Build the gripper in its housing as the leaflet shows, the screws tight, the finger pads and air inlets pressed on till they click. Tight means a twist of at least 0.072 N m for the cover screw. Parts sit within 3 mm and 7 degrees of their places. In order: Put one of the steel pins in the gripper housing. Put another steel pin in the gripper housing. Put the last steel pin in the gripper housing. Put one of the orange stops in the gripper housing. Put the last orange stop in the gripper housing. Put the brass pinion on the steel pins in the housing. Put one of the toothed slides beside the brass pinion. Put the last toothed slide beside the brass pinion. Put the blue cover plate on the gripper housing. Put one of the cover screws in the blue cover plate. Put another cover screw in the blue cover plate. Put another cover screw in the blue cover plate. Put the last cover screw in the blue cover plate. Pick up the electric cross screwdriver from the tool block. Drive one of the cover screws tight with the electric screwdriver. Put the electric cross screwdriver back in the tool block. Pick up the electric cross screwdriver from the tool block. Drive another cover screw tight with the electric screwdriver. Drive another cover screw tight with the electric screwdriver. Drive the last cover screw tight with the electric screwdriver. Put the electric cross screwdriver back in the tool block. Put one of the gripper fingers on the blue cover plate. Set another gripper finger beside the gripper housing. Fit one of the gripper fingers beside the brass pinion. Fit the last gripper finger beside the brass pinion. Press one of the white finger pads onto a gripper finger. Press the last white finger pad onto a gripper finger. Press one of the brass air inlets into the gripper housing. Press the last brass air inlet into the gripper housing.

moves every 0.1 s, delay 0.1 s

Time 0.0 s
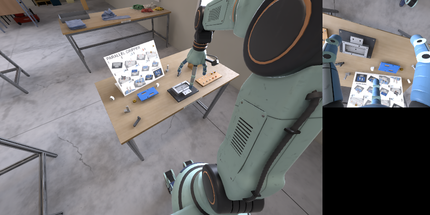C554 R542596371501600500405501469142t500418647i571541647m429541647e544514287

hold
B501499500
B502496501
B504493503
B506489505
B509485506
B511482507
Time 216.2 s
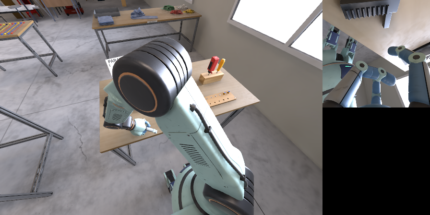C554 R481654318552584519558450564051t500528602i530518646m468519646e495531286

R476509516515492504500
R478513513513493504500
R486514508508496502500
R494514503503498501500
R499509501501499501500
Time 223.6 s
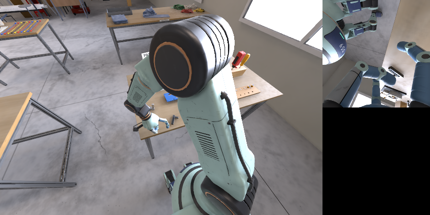C554 R497651314540590481510516598077t500528602i548528647m451528647e511525292

R508501494486490513500
R506500495487490515500
R506500496487489517500
R505501498489488519500
R504501500492489520500
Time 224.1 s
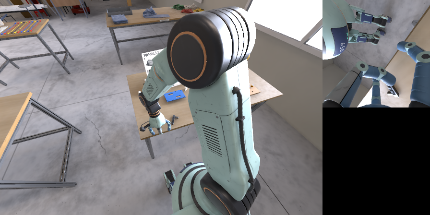C554 R501652310518590462480542589077t500528602i548528647m451528647e520523296

R504500502494489521500
R503499504497489522500
R503499506499489521500
R504499508502489520500
R504500510504490519500
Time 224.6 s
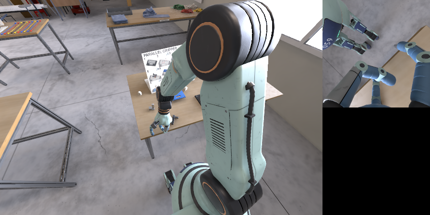C554 R502652311494590456450535579077t500528602i548528647m451528647e526522297

R505500510506491518500
R505499512508492517500
R506499513509492515500
R507500513510492513500
R508500514511492512500
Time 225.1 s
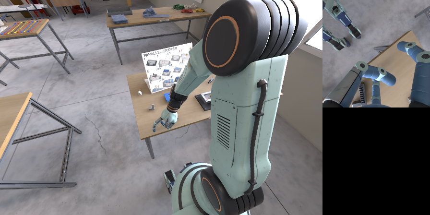C554 R504651317470589464430505571077t500528602i548528647m451528647e533521298

R510500515512492511500
R512500516514492510500
R514501517515492510500
R517501518517492508500
R519502519519492506500
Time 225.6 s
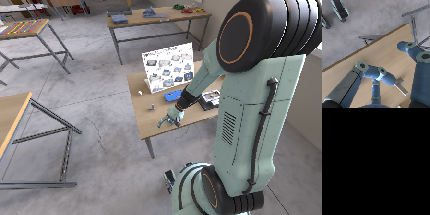C554 R510652328455587482422471555077t500528602i548528647m451528647e541520298

R523502520520491504500
R526504519521491503500
R525506517520492501500
R523508514516493498500
R516510509511495498500
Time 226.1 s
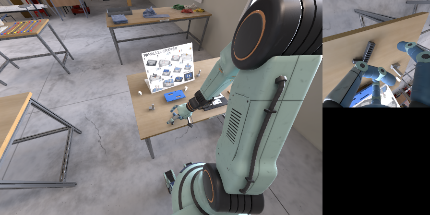C554 R523654338450587507417451527077t500528602i548528647m451528647e548520300

R508510504505498499500
R502506501502500499500
R500502500
hold
hold
